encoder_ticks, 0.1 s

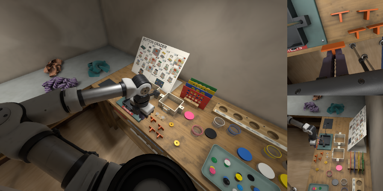R joints -83 101 88 138 81 83 -21, 557 75 91, 1 0 -100, -56 -83 0, 5. Torso joints 602. Base. Head 10 47. Camera 248 13 593, 67 11 -73, 17 -99 0
1104,3199,3051,3614,2974,2990,1813,5,602,0,0,2048,2158,2584

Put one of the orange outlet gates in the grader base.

1079,3200,3041,3534,2955,3011,1915,0,602,0,0,2048,2160,2583
